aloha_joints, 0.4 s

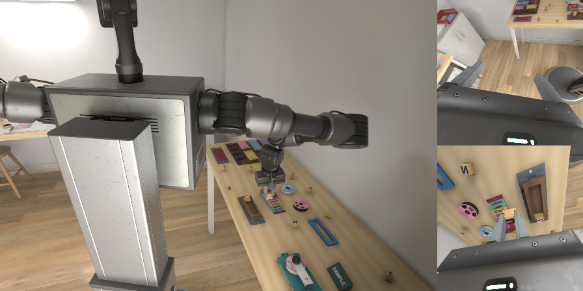R joints 55 74 -90 137 -69 -42 132, 293 -411 909, 18 -7 -98, -25 96 -11, 19. L joints 66 126 -71 128 -29 35 -134, 309 498 1218, 60 -52 -61, -80 -47 -39, 110. Torso joints 849. Base. Camera -548 -306 1561, 88 12 -46, 13 -99 1
[1.147, 2.203, -1.245, 2.227, -0.505, 0.610, -2.340, 1.00, 0.961, 1.292, -1.579, 2.396, -1.211, -0.732, 2.298, 0.17, 0.849, 0.000, 0.000, 0.000]

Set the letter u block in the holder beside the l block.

[1.148, 2.202, -1.248, 2.226, -0.504, 0.609, -2.342, 1.00, 0.870, 1.158, -1.512, 2.345, -1.061, -0.756, 2.124, 0.00, 0.850, 0.000, 0.000, 0.000]
